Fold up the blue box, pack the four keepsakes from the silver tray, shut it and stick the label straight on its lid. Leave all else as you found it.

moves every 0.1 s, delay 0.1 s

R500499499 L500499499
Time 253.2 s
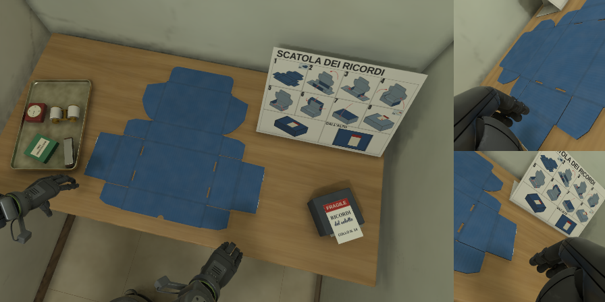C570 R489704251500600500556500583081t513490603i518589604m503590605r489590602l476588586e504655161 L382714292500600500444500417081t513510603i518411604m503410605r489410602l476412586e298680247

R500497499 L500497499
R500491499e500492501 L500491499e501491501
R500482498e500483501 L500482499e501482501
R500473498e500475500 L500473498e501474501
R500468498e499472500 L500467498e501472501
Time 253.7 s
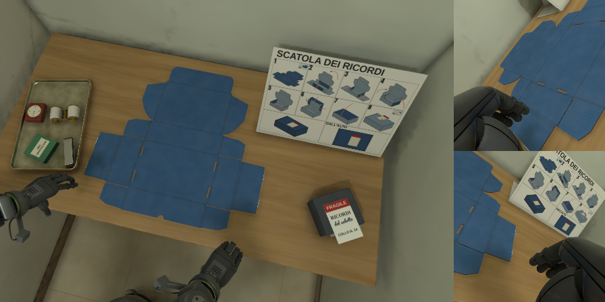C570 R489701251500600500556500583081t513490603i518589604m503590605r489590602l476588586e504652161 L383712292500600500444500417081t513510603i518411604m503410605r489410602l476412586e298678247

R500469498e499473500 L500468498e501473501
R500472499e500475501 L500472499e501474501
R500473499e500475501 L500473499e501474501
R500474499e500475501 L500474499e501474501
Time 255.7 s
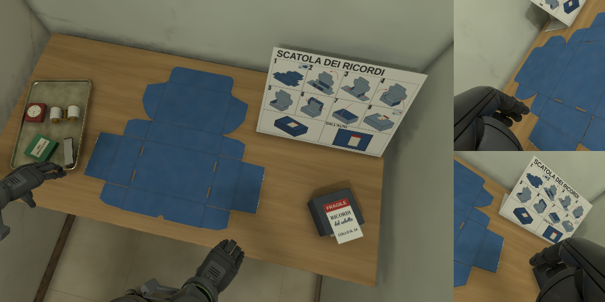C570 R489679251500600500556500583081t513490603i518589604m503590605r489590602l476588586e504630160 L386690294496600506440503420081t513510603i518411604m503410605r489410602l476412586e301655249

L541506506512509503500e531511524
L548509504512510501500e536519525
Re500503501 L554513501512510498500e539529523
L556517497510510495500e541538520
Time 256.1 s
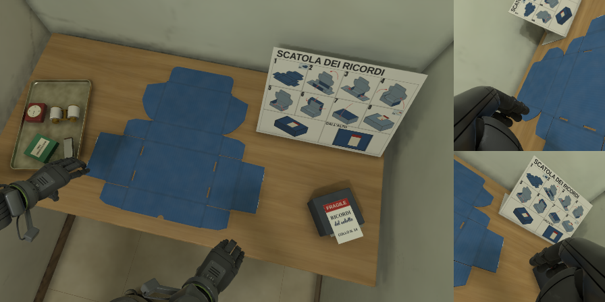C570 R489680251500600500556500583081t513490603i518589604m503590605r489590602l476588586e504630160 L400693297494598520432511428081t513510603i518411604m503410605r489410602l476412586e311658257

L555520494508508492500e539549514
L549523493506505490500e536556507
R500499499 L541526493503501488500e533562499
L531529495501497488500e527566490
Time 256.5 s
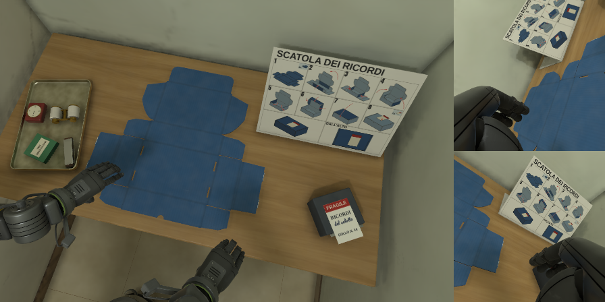C570 R489680251500600500556500583081t513490603i518589604m503590605r489590602l476588586e504631160 L419700297504596529427523435081t513510603i518411604m503410605r489410602l476412586e324673263

L521531498499494488500e522565483
L510532501498492489500e516561477
L501532503497490491500e511554474
L495531504497489493500e508546474
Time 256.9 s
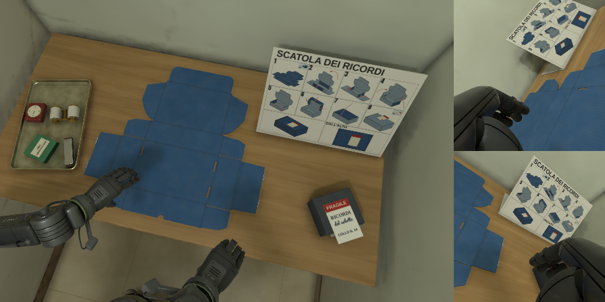C570 R489679251500600500556500583081t513490603i518589604m503590605r489590602l476588586e504631160 L427710296515595528435531430081t513510603i518411604m503410605r489410602l476412586e332695259

L492527503497490495500e506536476
L491522502497492497500e504526481
L493514501498495499500e503516488
hold
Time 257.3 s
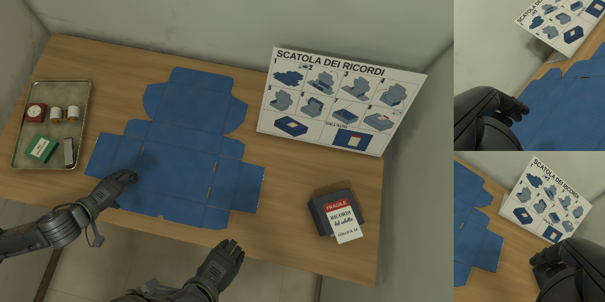C570 R489679251500600500556500583081t513490603i518589604m503590605r489590602l476588586e504631160 L424720298518595525445531422081t513510603i518411604m503410605r489410602l476412586e334708250

hold
hold
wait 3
L499498498
hold
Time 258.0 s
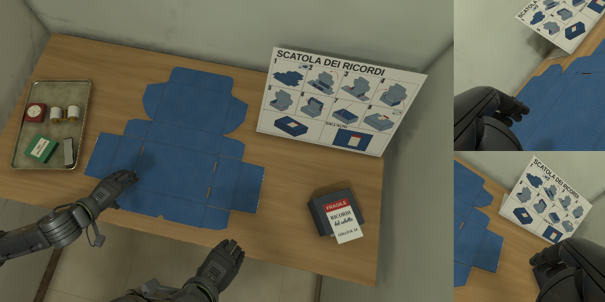C570 R489679251500600500556500583081t513490603i518589604m503590605r489590602l476588586e504631161 L424721298517595525446531421081t513510603i518411604m503410605r489410602l476412586e334710249

hold
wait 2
R498501500501501502500
R494502503503502505500
R487505509506504511500e500504504
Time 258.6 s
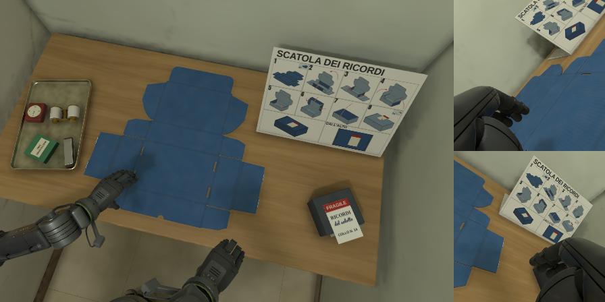C570 R489680251499600500557500582081t513490603i518589604m503590605r489590602l476588586e504631161 L424721298517595525446531421081t513510603i518411604m503410605r489410602l476412586e334710249

R479507514509507519500e501507505
R471509520512510527500e501510508
R464509524515514535500e502515510
R458507528516518544500e503519510
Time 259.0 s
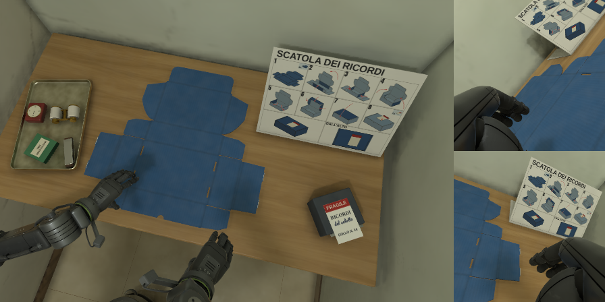C570 R481682257476596512563506577081t513490603i518589604m503590605r489590602l476588586e505633162 L423720298517595525446531421081t513510603i518411604m503410605r489410602l476412586e334710249

R454503530515521552500e503522511
R453498532514524561500e502525513
R454492532511527569500e502528513
R460486531508529577500e502532513
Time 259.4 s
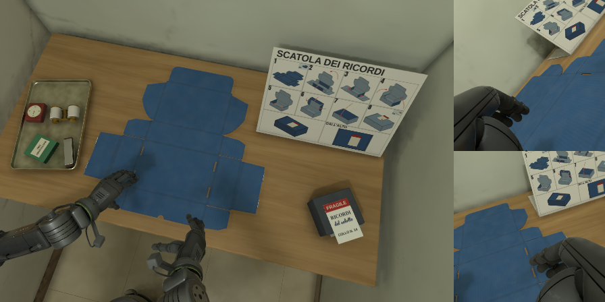C570 R463682269431562538568537563081t513490603i518589604m503590605r489590602l476588586e505639166 L424721298517595525446531421081t513510603i518411604m503410605r489410602l476412586e334710249

R468481529504529584500e501533513
R479479527500529589500e501537511
R492478524496526594500e499538511
R502473517494522603500e500547507
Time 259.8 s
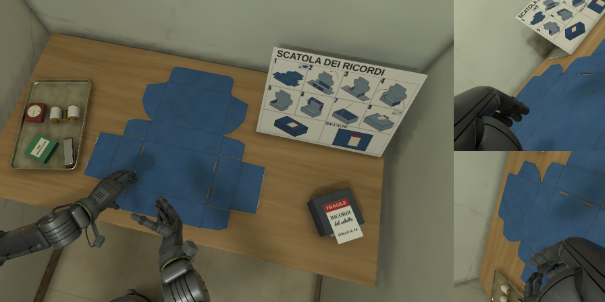C570 R453674280427484566523585547081t513490603i518589604m503590605r489590602l476588586e506650170 L423721298517595525446531421081t513510603i518411604m503410605r489410602l476412586e334710249

R518465506494519615500e502559498
R541466494496519624500e503571487
R570481484497521626500e501577478
R592509476496524621500e497576472
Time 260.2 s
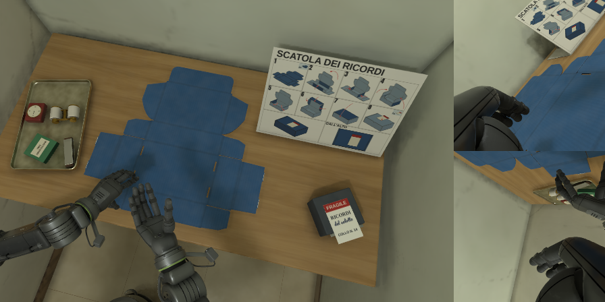C570 R463661284510440580426549546081t513490603i518589604m503590605r489590602l476588586e506667171 L423721298517595525446530421081t513510603i518411604m503410605r489410602l476412586e334710249

R599539468495526614500e493571468
R594564459494528606500e491563464
R579579451493529596500e489555462
R560585445491529586500e487547462
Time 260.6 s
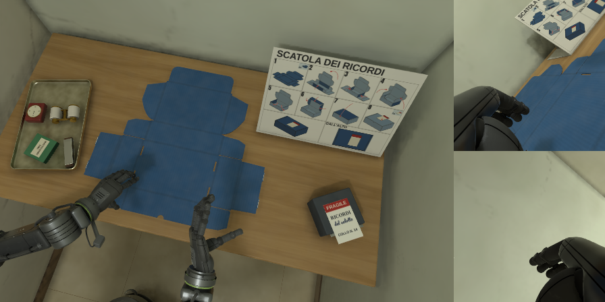C570 R498676273573514567446452569081t513490603i518589604m503590605r489590602l476588586e505690160 L424721298517595525446530421081t513510603i518411604m503410605r489410602l476412586e334710249

R541583442490528575500e487539464
R525575442490526564500e487531467
R513563446490523553500e489525471
R505550453491519543500e490519475
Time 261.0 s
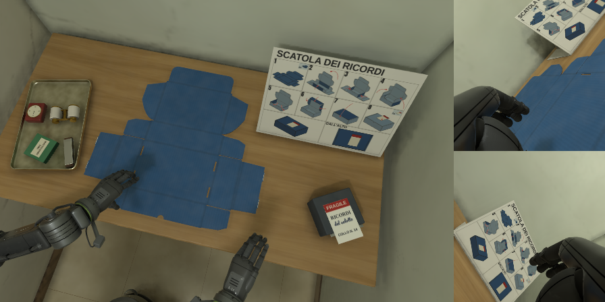C570 R511706253547578540521446581081t513490603i518589604m503590605r489590602l476588586e502704147 L424720298517595525446531421081t513510603i518411604m503410605r489410602l476412586e334710249

R500538462492514533500e492514481
R498526472494510523500
R498515483496506513500
hold
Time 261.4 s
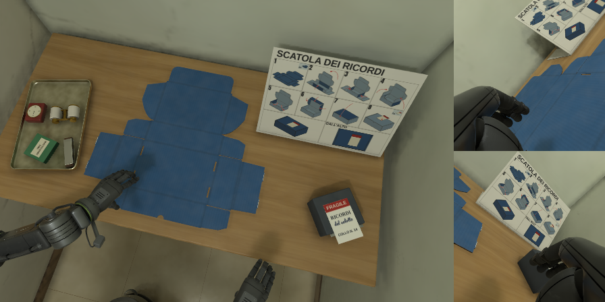C570 R511720240519594527551466579081t513490603i518589604m503590605r489590602l476588586e499710138 L424721298517595525446531421081t513510603i518411604m503410605r489410602l476412586e334710249

R499501497
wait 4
R499499498
R499498498
hold
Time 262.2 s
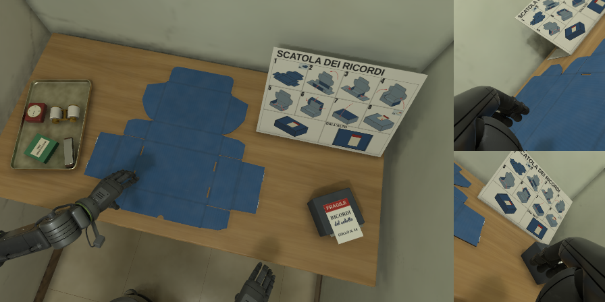C570 R511721239517595526553469579081t513490603i518589604m503590605r489590602l476588586e498710138 L424721298517595525446531421081t513510603i518411604m503410605r489410602l476412586e334710249

hold
hold
hold
B504503499
B512508497
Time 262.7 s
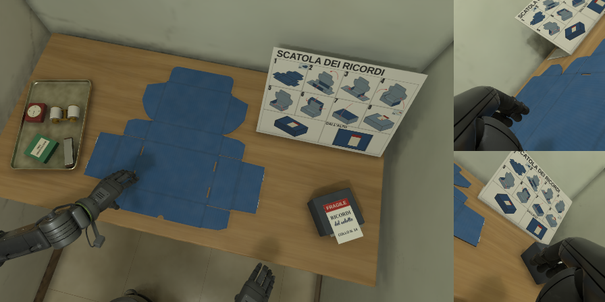C570 R511720239517595526553469579081t513490603i518589604m503590605r489590602l476588586e499710137 L424721298517595525446531421081t513510603i518411604m503410605r489410602l476412586e334710249

B523516494
B533524492
B542530490
B548534489
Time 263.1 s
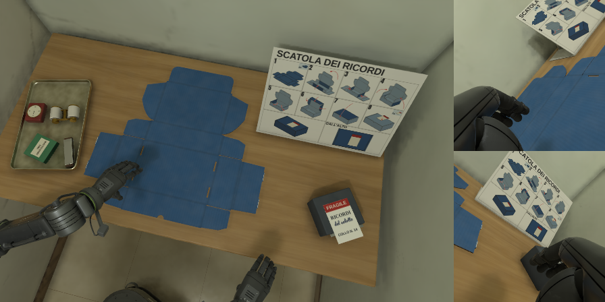C570 R512720247518595526554469578081t513490603i518589604m503590605r489590602l476588586e498710146 L426720307517595525445531422081t513510603i518411604m503410605r489410602l476412586e336710260

B553537487
B554538487
B553537487
B549534488
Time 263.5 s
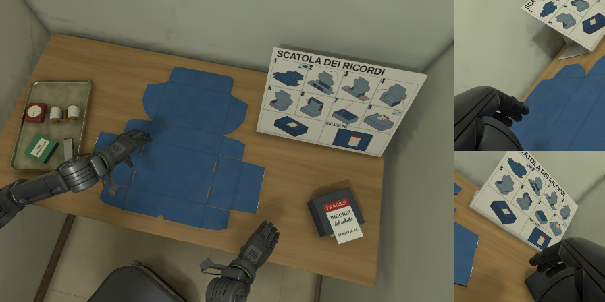C570 R515721269519595525557469576081t513490603i518589604m503590605r489590602l476588586e498710168 L431721332518595524442530424081t513510603i518411604m503410605r489410602l476412586e339710288

B543530490
B534525492
B525518494
B514510496
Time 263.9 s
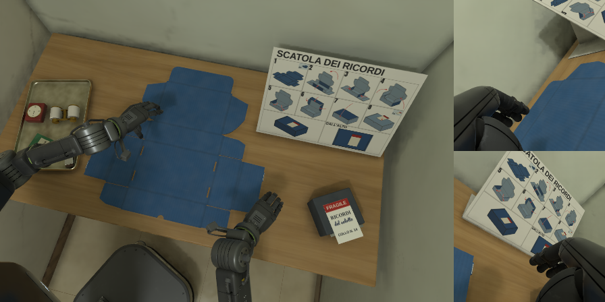C570 R518721288519595524559469575081t513490603i518589604m503590605r489590602l476588586e498710187 L436721353519595524440530426081t513510603i518411604m503410605r489410602l476412586e343710311

hold
hold
hold
hold
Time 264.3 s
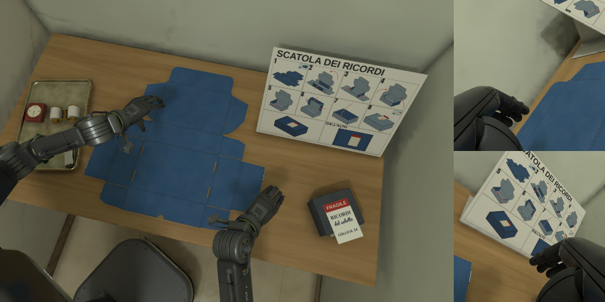C570 R519720290520595524560469574081t513490603i518589604m503590605r489590602l476588586e498710190 L438720356519595524440531426081t513510603i518411604m503410605r489410602l476412586e344710316

hold
hold
hold
hold
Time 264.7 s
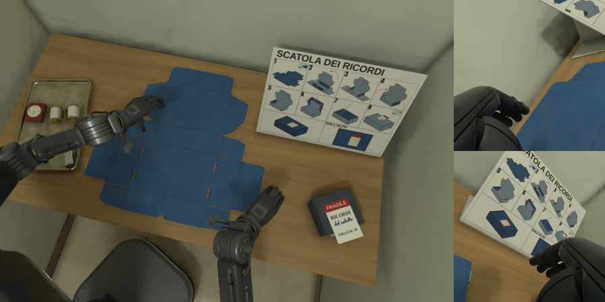C570 R519721291520595524560469574081t513490603i518589604m503590605r489590602l476588586e498710190 L438721357519595524440530426081t513510603i518411604m503410605r489410602l476412586e344710316

R494506516495498503500 L479508504499496501500t500495501i500505501m500506500r500506500l500504502
R488514534490496507500 L459518510497493502500t500489501i500511501m500511500r500511500l500508504
R483519549486494510500 L443525514496490503500t500489501i500513501m500512500r500512500l500508504
R480519552486494510500 L439527515495489503500t500488500i500511500m500512500r500512500l500506503
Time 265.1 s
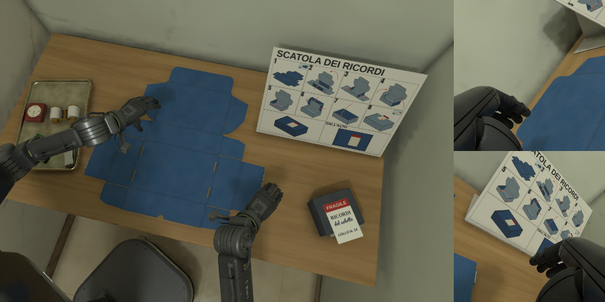C570 R518723295516597520559474576081t513490603i518589604m503590605r489590602l476588586e498710196 L432723358517596523442529424076t513505604i518417605m503416605r490416602l476416588e339710315

R480519552486494510500e496481562 L441528514495489503500t500489500i500511500m500512500r500512500l501507502
R481520550486494510500e499470560 L446529512496490503500t500495500i500501500m500501500r500506500l501507502
R484521546487494510500e495470557 L461532509497493502500t501483499i500508500m500504500r500505500l500508501
R486523541488495509500e486477553 L476534505t500497500i500503500m500503500r500502500
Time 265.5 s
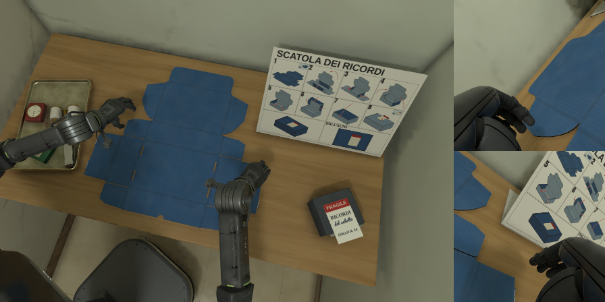C570 R511730312503600503555496583081t513490603i518589604m503590605r489590602l476588586e496705218 L412733363512597519451523416050t513492605i518430606m503429605r490430602l477426591e323706310

R490528528492497506500 L489526502499498501500t500490499i500507499m500505499
R494529515496498503500 L496514499t499504500i500499500m500502500
R498522505 Li500499500
Li500498500
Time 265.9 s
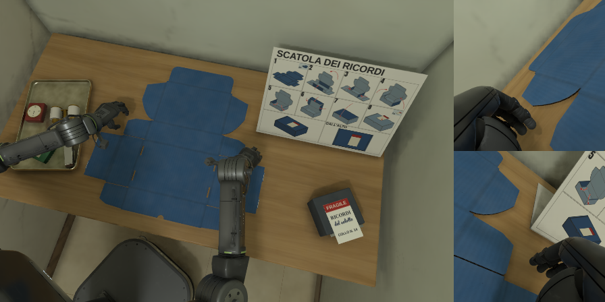C570 R507739324495599491551511585081t513490603i518589604m503590605r489590602l476588586e492700232 L405743364510598518454521413038t513484604i518435605m503432605r490432602l477431592e320707307

hold
hold
hold
R500506498 L500505499
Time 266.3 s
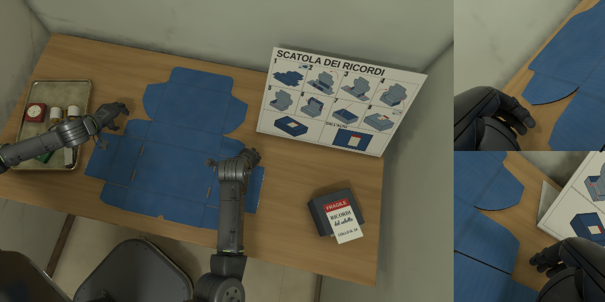C570 R506742324495599491551510586081t513490603i518589604m503590605r489590602l476588586e491701233 L405743364510598518454521413043t512488604i518433605m503432605r490432602l477431592e320707307

R500511498 L500510499
R500516498 L500515498
R499515498 L500515498
R499511498 L500511498
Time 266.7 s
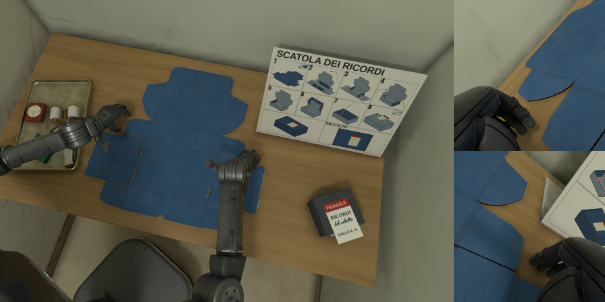C570 R506746324495599491551510586081t513490603i518589604m503590605r489590602l476588586e490702232 L405746364510598518454521413043t512488604i518433605m503432605r490432602l477431592e320708306

hold
hold
Lt501503501
Rm500498501
Lt501504501
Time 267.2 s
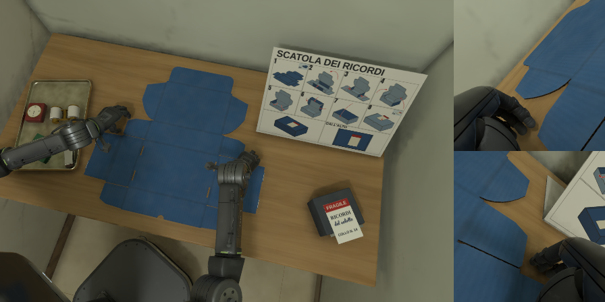C570 R506748324495600492551509586081t513490603i518589604m503591605r489590602l476588586e489703232 L405747364510598518454520413042t512487604i518433605m503432605r490432602l477431592e320709306

Rm500498501 Lt502504501 B496494502
Lt502505500 B489482505
B481470508
Rm499494502 Lt504512501 B475459511
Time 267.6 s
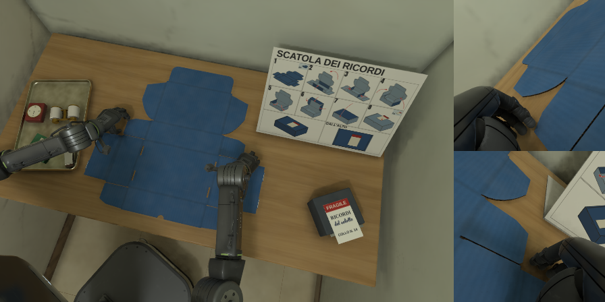C570 R506748321496600492550509586081t513490603i518589604m504594604r489590602l476588586e490703229 L405748360510598517455520413035t510479603i518433605m503432605r490432602l477431592e321709302

Lt504516502 B470452513
R501502497m498492502 Lt504516502 B467447515
Rm498492502 Lt504517501 B467447515
Rm498491502 Lt504516501 B469450514
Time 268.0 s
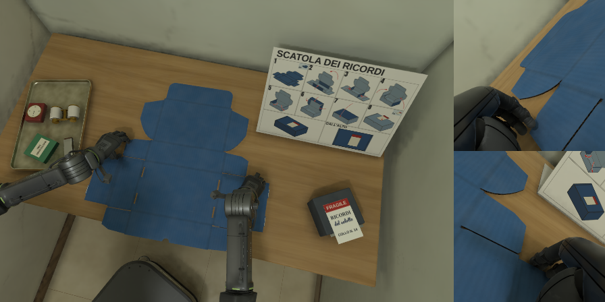C570 R510748302496600492546509588081t513490603i518589604m504593605r489590602l476588586e497703212 L408747337509598519458521411039t512484604i518433605m503432605r490432602l477431592e325709278

Rm499492502 Lt504516500 B472456512
Rm499492502 Lt503515500 B478465509
B485476506
Rm499493501 Lt503513499
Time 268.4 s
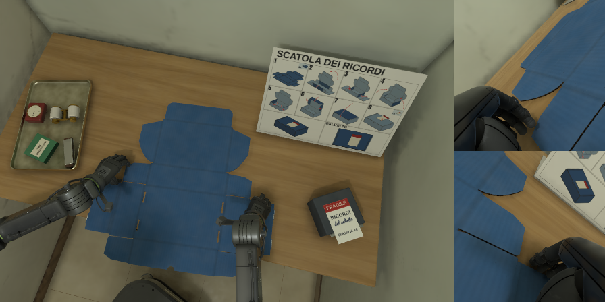C570 R514748287496600492543509590081t513490603i518589604m503589606r489590602l476588586e504703196 L410747318508598519461521410045t512490605i518433605m503432605r490432602l477431592e330709256

hold
hold
Rm500496501
Rm501498501 Lt501506500
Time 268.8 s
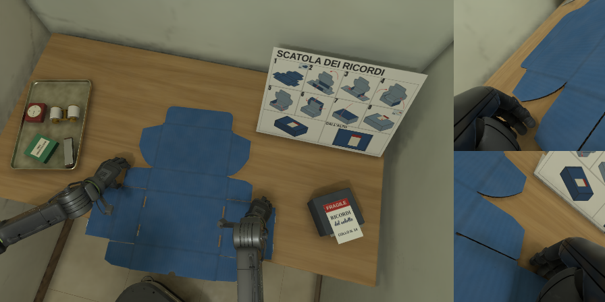C570 R515748286496600492544509590081t513489603i518589604m501586605r489590602l476588586e505702193 L410747317508598518462520410050t515494604i518433605m503432605r490432602l477431592e331709253

Rm502499501 Lt500505501
Rm502499501 Lt500504501
Rm502500501 Lt500504501
Lt499503500
Rm503500501 Lt499503500
Rm503501500 Lt499502500
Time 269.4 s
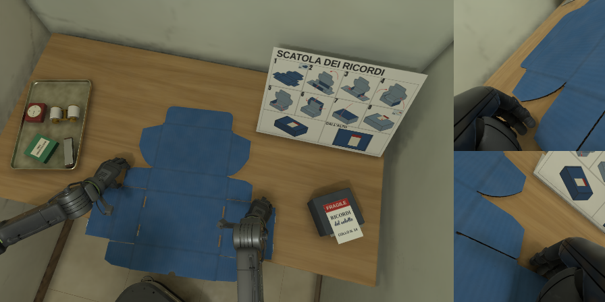C570 R515748286496600492544509589081t513489603i518589604m503587605r489590602l476588586e505703193 L411747317508598518462520410047t514492605i518433605m503432605r490432602l477431592e331709253

Lt498502500
Rm503502500 Lt498501500
R499492500500500500500 L499493502500501500500t498500500
R496476499501499500500 L497477506501503499500
R489468491503497499500m501501500 L493466512502507498500t498499500
R475475474506493499500m499500500 L486468515504512497500t500497500
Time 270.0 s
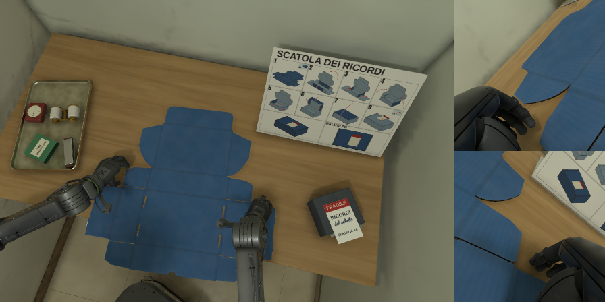C570 R514744286496600493544508590081t513489603i518589604m505589606r489590602l476588586e506702193 L410743319509598518460520411047t512492605i518433605m503432605r490432602l477431592e330707254

R465491458509490498500m498500500 L481479517505517497500
R459502451510489498500 L478488519505520496500
R457508450510488499500 L478493520505521495500
R457510450510488499500e506519446 L478495520505521495500
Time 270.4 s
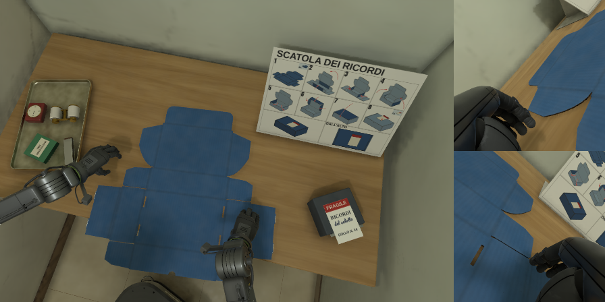C570 R503740273500600503534497594081t513489603i518589604m504589606r489590602l476588586e510708179 L404736325516597520444526422045t513490605i518433605m503432605r490432602l477431592e322696256

R457510450510488499500e504516447 L477496520505521495500
R458510451510489499500e502513448 L475495521505519495500e495473508
R458510451510489499500 L474495523505518496500e500492504
R458510451510488499500 L476494524505518495500e506514500
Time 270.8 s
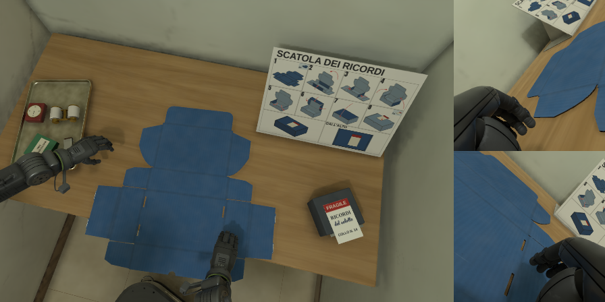C570 R488743257501599516520484597081t513489603i518589604m503589606r489590602l476588586e512715161 L396735332526594520428533439045t513489605i518433605m503432605r490432602l477431592e318682259

R457510450510488498500 L481494519505518495500e510524499
R457510450510488498500 L489496511504513496500e508519498
R457510450510488499500
R457510450510488499500
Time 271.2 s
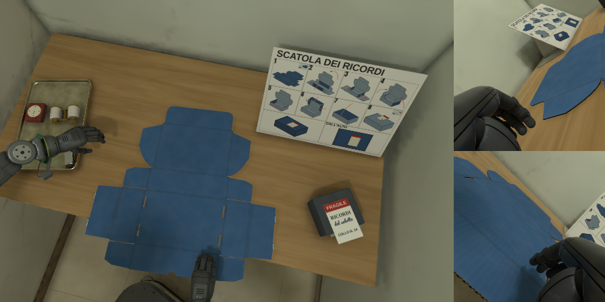C570 R474746241501596528507472596081t513489603i518589604m503589606r489590602l476588586e510718143 L390734338535592519420539455045t513489605i518433605m503432605r490432602l477431592e320687259

R462509456509489499500
R475506470506493499500
L500499499
hold
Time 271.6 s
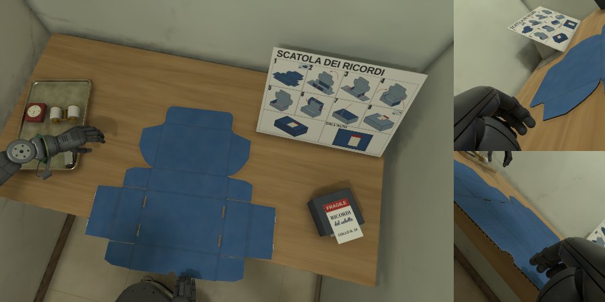C570 R462749228498593537496463593081t513489603i518589604m503589606r489590602l476588586e506718128 L390734338535592519419540456045t513489605i518433605m503432605r490432602l477431592e320688259

hold
hold
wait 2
R501501499 L501499498
hold
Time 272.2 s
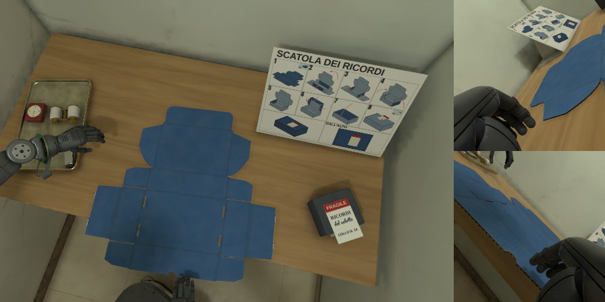C570 R462749228498593537495463593081t513489603i518589604m503589606r489590602l476588586e506718127 L390734338535592519419539456045t513489605i518433605m503432605r490432602l477431592e320688259

hold
L500499498
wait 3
Lt508495500i500494500m500498500
Lt532479496i501480498m500486502r500493501l500498500
